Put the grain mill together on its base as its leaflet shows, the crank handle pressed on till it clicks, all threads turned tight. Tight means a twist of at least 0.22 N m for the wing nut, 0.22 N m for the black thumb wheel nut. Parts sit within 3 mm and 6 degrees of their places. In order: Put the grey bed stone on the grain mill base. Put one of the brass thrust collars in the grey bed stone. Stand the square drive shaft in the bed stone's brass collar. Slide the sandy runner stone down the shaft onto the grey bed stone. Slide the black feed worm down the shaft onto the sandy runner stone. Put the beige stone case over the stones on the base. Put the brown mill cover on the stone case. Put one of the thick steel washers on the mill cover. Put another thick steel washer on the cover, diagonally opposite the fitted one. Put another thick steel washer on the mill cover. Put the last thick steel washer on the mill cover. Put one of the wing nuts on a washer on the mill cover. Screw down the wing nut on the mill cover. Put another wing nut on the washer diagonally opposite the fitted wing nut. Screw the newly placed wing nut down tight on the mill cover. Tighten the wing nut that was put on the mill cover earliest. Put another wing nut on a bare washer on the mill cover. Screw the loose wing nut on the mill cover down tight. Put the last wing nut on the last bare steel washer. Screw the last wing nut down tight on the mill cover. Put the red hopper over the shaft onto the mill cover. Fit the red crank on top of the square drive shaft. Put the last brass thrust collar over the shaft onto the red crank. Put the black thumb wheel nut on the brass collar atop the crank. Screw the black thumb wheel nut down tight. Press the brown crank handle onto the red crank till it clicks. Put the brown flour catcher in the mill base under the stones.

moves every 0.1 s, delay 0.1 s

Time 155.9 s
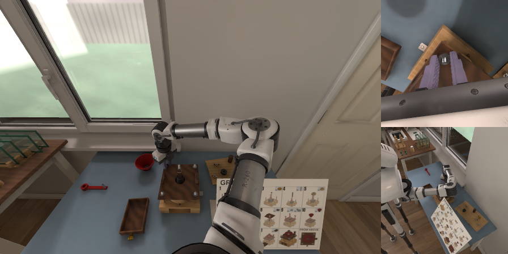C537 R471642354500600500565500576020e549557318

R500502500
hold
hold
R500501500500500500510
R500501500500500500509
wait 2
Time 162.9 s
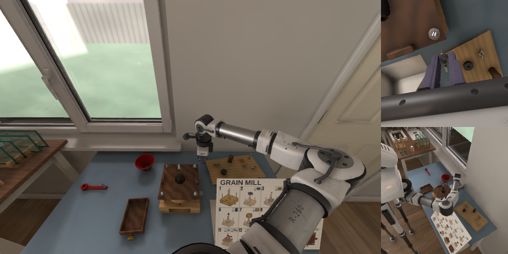C537 R512632356500600501506499600015e577559293

R480498497500487500500
R489509498500492501500
R496510499
R499504500
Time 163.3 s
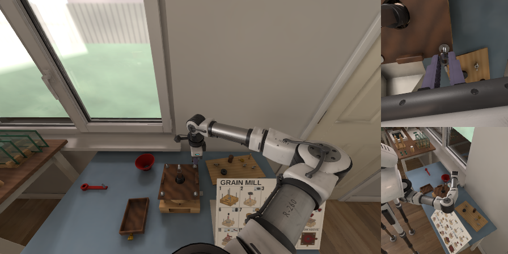C537 R506633354499600500493500600015e575560296

hold
R500500500
hold
R500502500
R500505500
R500506500
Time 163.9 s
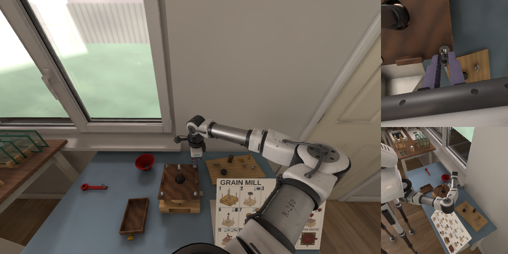C537 R506634354499600501493499600015e575561296

R500506500
R499506500
R499506500
R500506500
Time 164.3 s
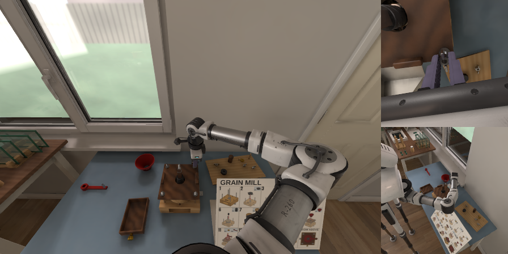C537 R506636354499600500493499600015e575562297

R500506500
R500506500
R500506500
R500504500
